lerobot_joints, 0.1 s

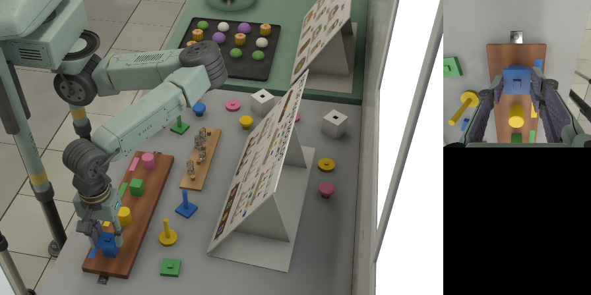R joints 1 108 85 120 73 86 -31, 410 -369 73, 1 -1 -100, -100 1 -1, 40. Torso joints 606. Base. Camera 847 -1058 1081, -17 70 -69, 98 21 -2
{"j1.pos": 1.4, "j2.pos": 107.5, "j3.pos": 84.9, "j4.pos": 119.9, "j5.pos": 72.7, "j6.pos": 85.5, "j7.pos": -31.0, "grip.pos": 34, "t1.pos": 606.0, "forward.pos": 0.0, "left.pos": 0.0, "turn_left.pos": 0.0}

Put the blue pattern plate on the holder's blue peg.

{"j1.pos": 1.4, "j2.pos": 107.6, "j3.pos": 84.7, "j4.pos": 119.6, "j5.pos": 72.2, "j6.pos": 85.8, "j7.pos": -30.7, "grip.pos": 28, "t1.pos": 605.5, "forward.pos": 0.0, "left.pos": 0.0, "turn_left.pos": 0.0}
